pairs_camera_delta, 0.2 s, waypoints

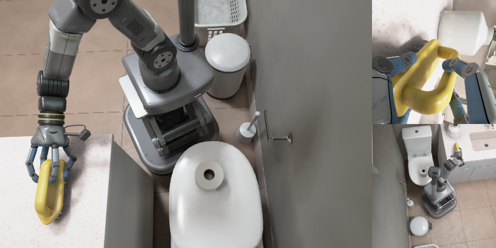R -343 130 648, -4 100 -1, -73 -3 -68, 51, tips 0 -39 123, 24 0 125, 0 25 125, -47 0 124. Camera 1096, -3 -34 -94

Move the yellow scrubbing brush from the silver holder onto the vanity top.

position x=+1 y=+1 z=+6 rotation rx=-0.1 ry=+0.0 rz=+0.0 grip=-15 thumb thumb_x=+0 thumb_y=+16 thumb_z=-4 index index_x=-12 index_y=+0 index_z=-4 middle middle_x=+0 middle_y=-13 middle_z=-4 ring ring_x=+15 ring_y=+0 ring_z=-2
